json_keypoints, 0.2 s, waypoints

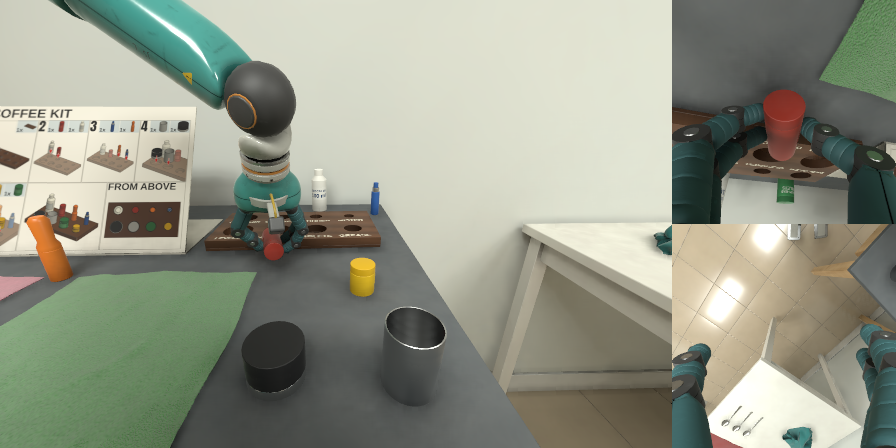R 394 -195 1211, 0 0 -100, 0 100 0, 126, tips 0 -75 146, 12 74 147, -12 74 147. L 379 433 895, 21 40 -89, -88 47 0, 27, tips 0 22 145, 12 -22 146, -12 -22 147. Base. Head 46 21. Camera 173 67 1080, 65 67 -35, 72 -70 0
{"right": {"points": [393.5, -195.6, 1331.1, 393.8, -268.5, 1211.0, 393.8, -122.4, 1211.2], "thumb": [0.0, -74.9, 145.6], "index": [11.5, 73.6, 146.7], "middle": [-11.5, 73.6, 146.7]}, "left": {"points": [353.3, 385.2, 1002.2, 357.9, 443.8, 895.0, 399.3, 422.0, 895.1], "thumb": [0.0, 21.8, 145.3], "index": [11.5, -22.3, 146.4], "middle": [-11.5, -21.8, 146.9]}, "base": [0.0, 0.0, 0.000], "head": [0.799, 0.360]}

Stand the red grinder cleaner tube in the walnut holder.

{"left": {"points": [353.4, 385.1, 1007.0, 364.5, 440.3, 899.8, 393.3, 426.2, 900.3], "thumb": [0.0, 15.7, 143.7], "index": [11.5, -17.5, 145.3], "middle": [-11.5, -16.9, 145.7]}}
